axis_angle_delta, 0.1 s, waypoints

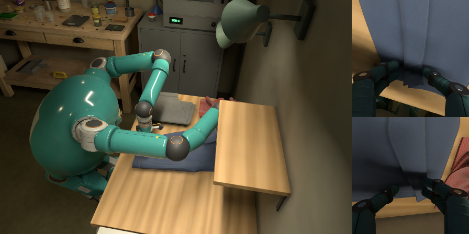R 674 -98 838, 25 20 -95, 2 98 21, 42, tips 0 -30 146, 12 29 147, -12 29 147. L 292 -104 837, 2 6 -100, -3 -100 -6, 42, tips 0 30 146, 12 -29 147, -12 -29 147. Base. Camera 285 -972 1783, 12 74 -66, 99 -14 3

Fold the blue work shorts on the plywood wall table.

right position: 0.0 0.0 -0.1; gripper: 4.1; thumb: 0.0 0.0 0.0; index: 0.0 0.0 0.0; middle: 0.0 0.0 0.0
left position: 0.0 0.0 0.1; gripper: 4.1; thumb: 0.0 0.0 0.0; index: 0.0 0.0 0.0; middle: 0.0 0.0 0.0
base: 0.0 -0.1 0.0
